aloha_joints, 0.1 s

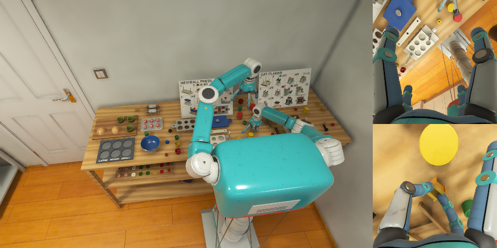R joints 51 27 -53 61 57 -82 23, 530 -215 28, -1 -1 -100, 97 24 -1, 13, tips 0 -12 122, 90 0 114, 0 15 122, -96 0 109. L joints 110 13 -71 54 -76 100 -24, 469 -56 418, 0 0 -100, 0 -100 0, 126, tips 0 73 123, 73 0 123, 0 -73 123, -73 0 123. Torso joints 599. Base. Camera -356 347 1211, 65 -5 -76, -11 -99 -4
[1.918, 0.219, -1.233, 0.945, -1.319, 1.744, -0.418, 1.00, 0.000, 0.073, 0.123, 0.073, 0.000, 0.123, 0.000, -0.073, 0.123, -0.073, 0.000, 0.123, 0.894, 0.470, -0.925, 1.068, 0.993, -1.439, 0.401, 0.11, 0.000, -0.012, 0.122, 0.090, 0.000, 0.114, 0.000, 0.015, 0.122, -0.096, 0.000, 0.109, 0.599, 0.000, 0.000, 0.000]

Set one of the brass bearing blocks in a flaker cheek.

[1.919, 0.219, -1.234, 0.945, -1.319, 1.743, -0.417, 1.00, 0.000, 0.073, 0.123, 0.073, 0.000, 0.123, 0.000, -0.073, 0.123, -0.073, 0.000, 0.123, 0.879, 0.534, -0.891, 1.189, 0.995, -1.503, 0.519, 0.00, 0.000, -0.008, 0.120, 0.090, 0.000, 0.114, 0.000, 0.009, 0.119, -0.095, 0.000, 0.109, 0.599, 0.000, 0.000, 0.000]
